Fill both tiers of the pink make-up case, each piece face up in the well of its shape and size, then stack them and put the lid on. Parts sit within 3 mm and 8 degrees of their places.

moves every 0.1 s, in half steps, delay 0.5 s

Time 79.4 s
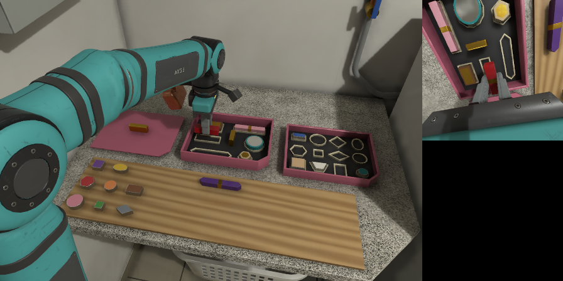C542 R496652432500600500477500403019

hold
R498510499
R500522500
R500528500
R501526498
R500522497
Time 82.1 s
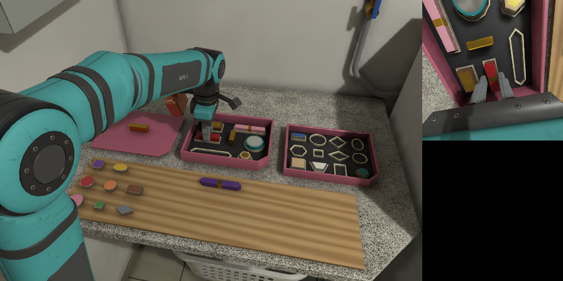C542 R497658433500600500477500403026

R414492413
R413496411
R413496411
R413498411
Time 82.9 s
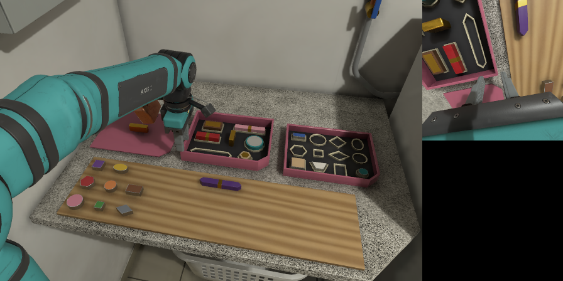C542 R476652412500600500477500403036

R428508424
R445512442
R463516460
R477516478
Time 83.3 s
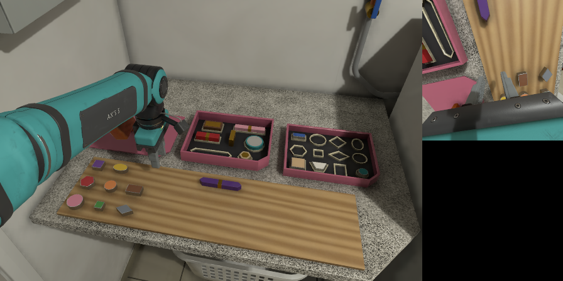C542 R461652397500600501477501403036

hold
hold
hold
R500498497500498500500
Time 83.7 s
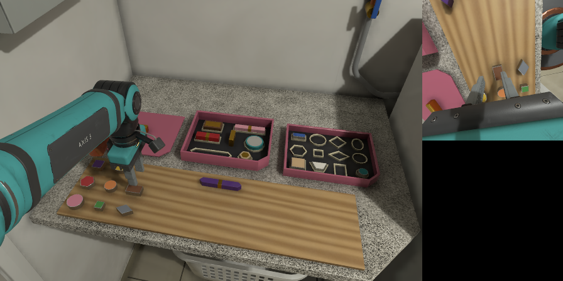C542 R450654387500600500478500403036

hold
hold
hold
R501514498
R501528498500498500500
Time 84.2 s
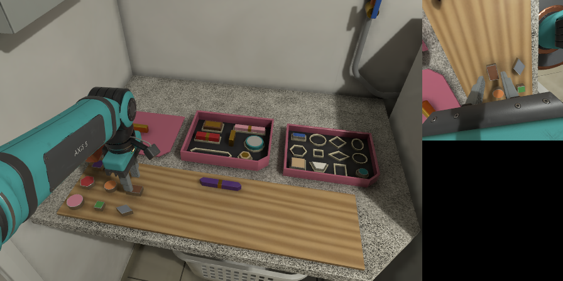C542 R449656385500600500477500403036

R501534498
R500530500
R500520497
R500512497
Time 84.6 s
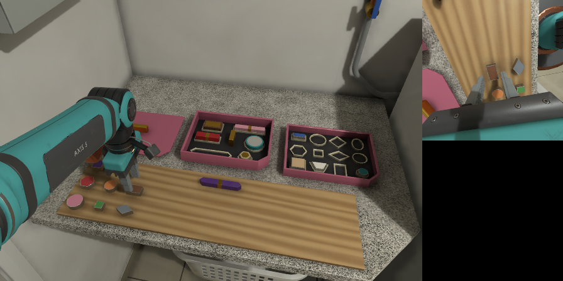C542 R449656385500600500478500402036

hold
hold
hold
R500498500500500500479
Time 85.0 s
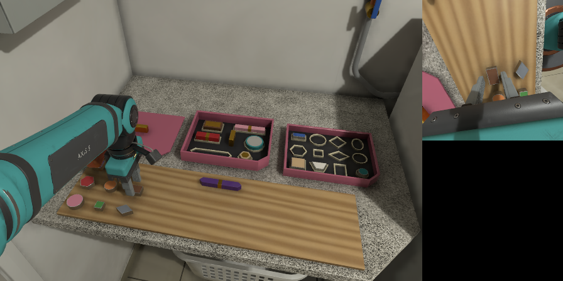C542 R449661385500600500479500402036

hold
hold
hold
R500490497
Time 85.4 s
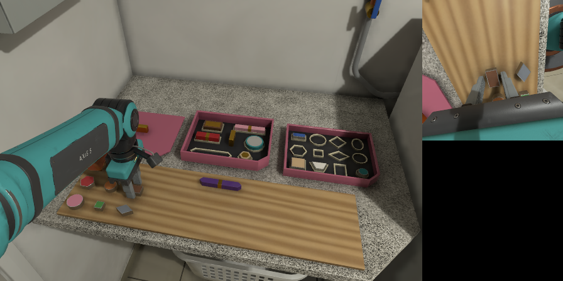C542 R449663385500600500479500402036

R500476497
R508456499500504500500
R526440501500514500500
R556440503500526500500
R593452506500536500500
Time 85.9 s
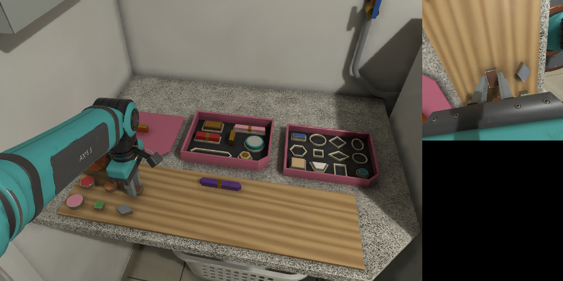C542 R449663385500600500479500402023

R623470511498542499500
R640484512498544499500
R646494512500544497500
R646498512500544497500
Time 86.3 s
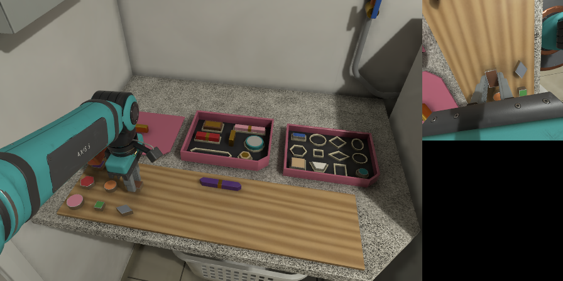C542 R451655386500600500475500403023

R644500511500546497500
R646500512500546497500
R646500512500546497500
R646498512500546497500
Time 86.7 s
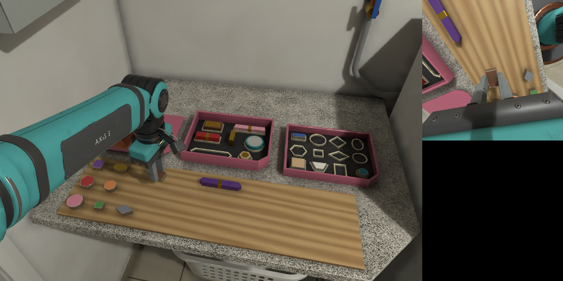C542 R471650388499600500452499412023

R646498512500546497500
R646500512500546497500
R644500511498546499500
R644500511498544499500
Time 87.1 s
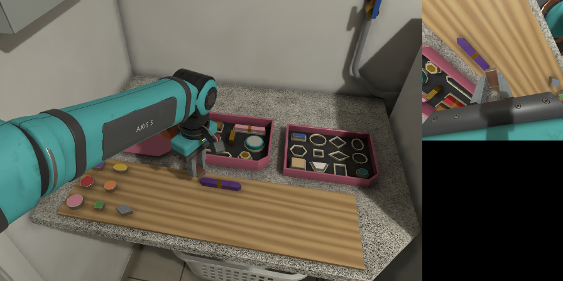C542 R496650390499600500431499428023

R643500512498544499500
R644500514500544497500
R644498514500546497500
R644498514500546497500
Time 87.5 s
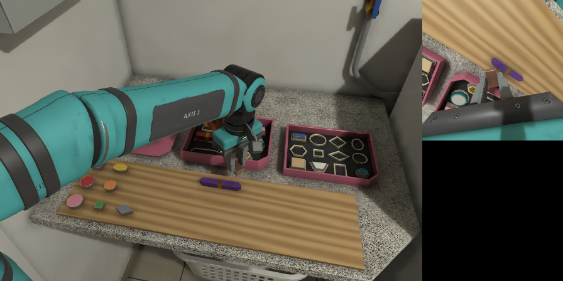C542 R517650392499600500416500446023

R643500512501546498500
R643502512501546498500
R634506513501544498500
R617514511498540499500
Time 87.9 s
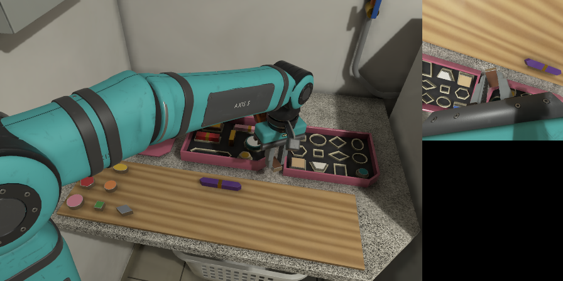C542 R545650394499600500404499474023

R588522508498534499500
R557528504498526499500
R530524502500516497500
hold
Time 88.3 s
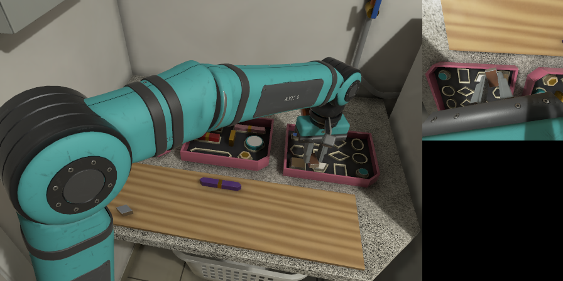C542 R570651397499600500400499501023

hold
hold
hold
hold
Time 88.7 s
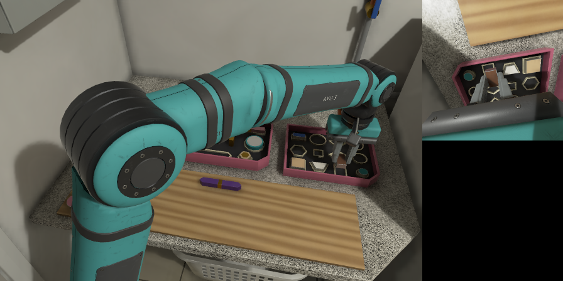C542 R585655398499600500402499520023

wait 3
R496508499
R496518499
R496526499
R497524497
R497518497
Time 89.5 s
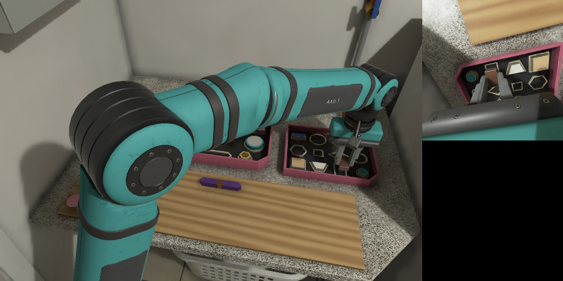C542 R586656398500600500402500522023

R498512499
R498508499
R498508499
hold
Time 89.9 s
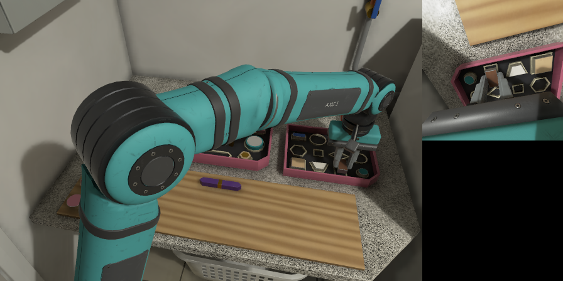C542 R585660398500600500402500522023

hold
hold
R498500499502500501510
R498500499502500501507
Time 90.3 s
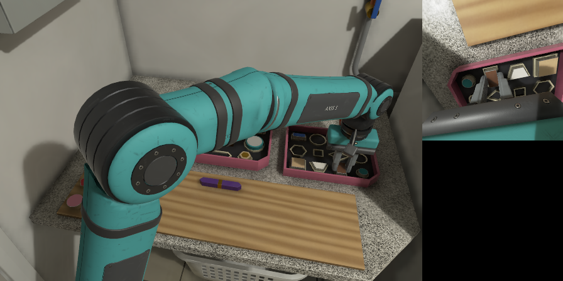C542 R585662398500600500402500522023

hold
hold
R498486499
R498468499
R488452495500498500500
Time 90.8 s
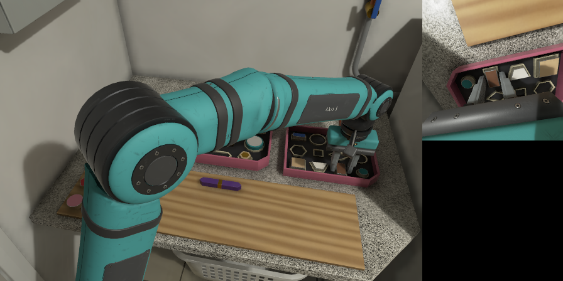C542 R585663398500600500402500522030

R470442492500492500500
R438448486500486500500
R405462479500480500500
R380476473500476500506
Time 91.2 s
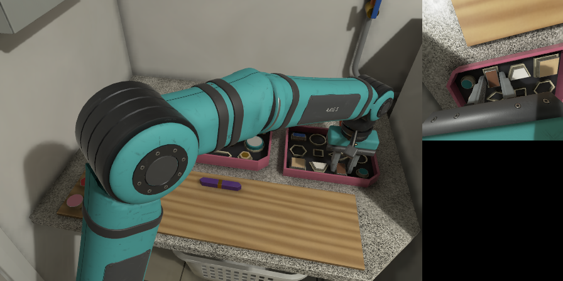C542 R585662398499600500402499522030

R368488473500474500500
R366494472500474500500
R366496472500474500500
R365496470500474500500
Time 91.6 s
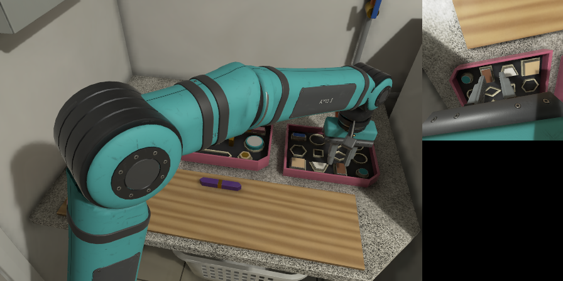C542 R577653396500600500401500515030

R365496470500474500500
R366498472500474500500
R366498472502474501500
R366498472502474501500
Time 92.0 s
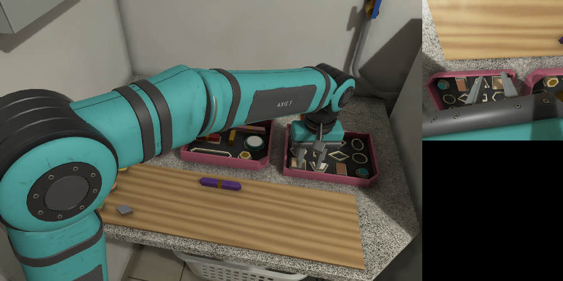C542 R558652393500600500400500502036

R366496472500474503500
R366496472499474502500
R365496473499474502500
R363498472500474500500
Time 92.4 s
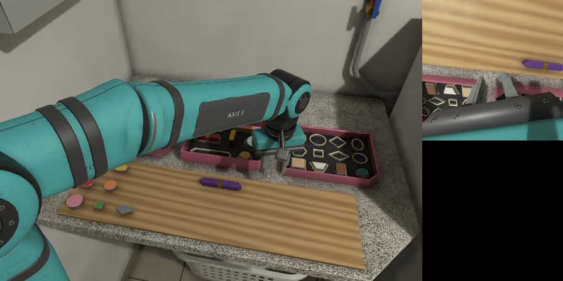C542 R532652387501600500401501484036

R365498470502474501500
R365498470502474501500
R366496472500474503500
R366496472500474503500
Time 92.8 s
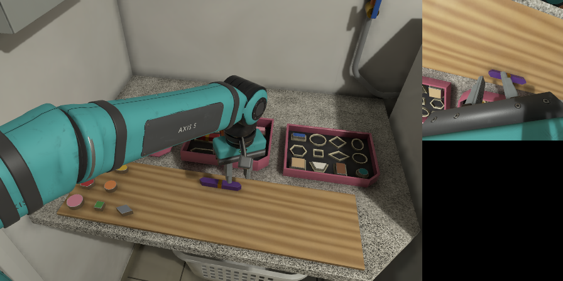C542 R509652383500600500405500469036

R368496473500472503500
R366498472502472501500
R366500472502474501500
R375502474500476503500
